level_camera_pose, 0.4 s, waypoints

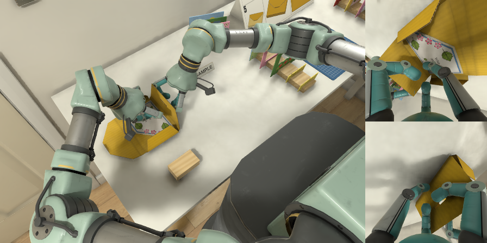R -45 672 487, -37 88 -28, -70 -47 -54, 10, tips 0 1 146, 17 10 108, -17 10 108. L -108 650 443, 37 88 28, -70 47 -54, 10, tips 0 0 147, 17 -9 108, -17 -10 108. Base. Camera 1496, -1 84 54, 100 1 0
R489668372463588472430453446010t500500500i500500500m500500500 L473663361537588528430547446010t500500500i500500500m500500500 B500500500

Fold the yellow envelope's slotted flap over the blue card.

R489668372463589472430453446010t500499500m500500501 L465663355537588528430547446010m500501500
